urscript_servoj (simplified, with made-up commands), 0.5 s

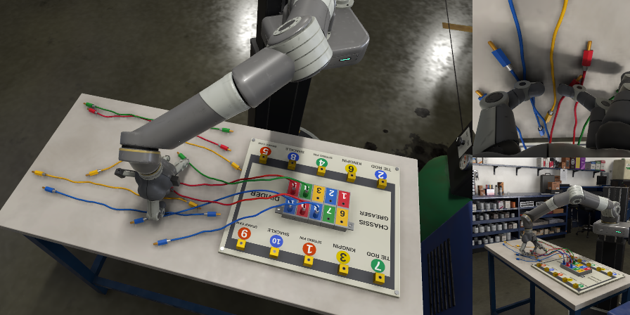R joints 22 69 -54 85 38 72 94, 398 -505 9, -6 3 -100, -91 41 7, 21, tips 0 -24 158, 30 125 157, 0 21 159, -30 124 157. Torso joints 811. Base. Camera 910 -408 919, -55 12 -83, 22 97 0
servoj([0.3761, 1.2118, -0.9469, 1.4831, 0.6715, 1.2492, 1.6449])
rq_move(219)
set_thumb([0.000, -0.024, 0.158])
set_index([0.030, 0.125, 0.157])
set_middle([0.000, 0.021, 0.159])
set_ring([-0.030, 0.124, 0.157])
set_torso([0.811])
set_base([0.000, 0.000, 0.0000])

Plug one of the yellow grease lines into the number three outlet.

servoj([0.2910, 1.1973, -0.9618, 1.5658, 0.7108, 1.2319, 1.7353])
rq_move(217)
set_middle([0.000, 0.023, 0.160])
